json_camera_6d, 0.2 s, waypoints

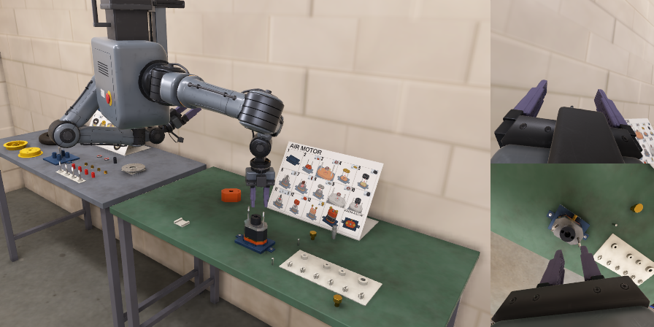R 48 134 1404, -2 94 35, 100 -1 8, 33. L -231 -252 1795, 74 -62 25, 52 31 -80, 94. Base. Camera 1640, 2 -94 -35
{"right": {"position": [0.048, 0.134, 1.404], "rotation": [-0.077, -0.352, 0.933, 0.997, -0.011, 0.078], "gripper": 0.033}, "left": {"position": [-0.231, -0.252, 1.795], "rotation": [-0.420, -0.719, -0.554, 0.521, 0.309, -0.795], "gripper": 0.094}, "base": [0.000, 0.000, 0.000]}

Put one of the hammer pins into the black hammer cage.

{"right": {"position": [0.060, 0.156, 1.376], "rotation": [-0.007, -0.352, 0.936, 1.000, 0.013, 0.012], "gripper": 0.020}, "left": {"position": [-0.231, -0.252, 1.795], "rotation": [-0.419, -0.719, -0.554, 0.522, 0.309, -0.795], "gripper": 0.094}, "base": [0.000, 0.000, 0.000]}
